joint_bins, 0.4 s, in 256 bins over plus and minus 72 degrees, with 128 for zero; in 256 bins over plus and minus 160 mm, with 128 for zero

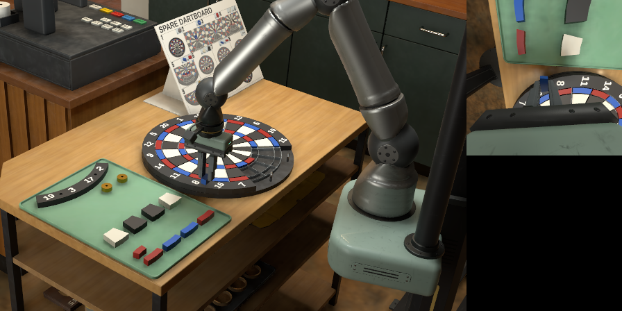R joints 9 25 16 119 -11 37 -65, 475 34 79, 0 0 -100, 98 -19 0, 15. Torso joints 488. Base. Camera 75 1518 1029, 19 -84 -50, -96 -26 7

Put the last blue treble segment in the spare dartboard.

150 123 128 137 128 124 100 1 128 128 128 128
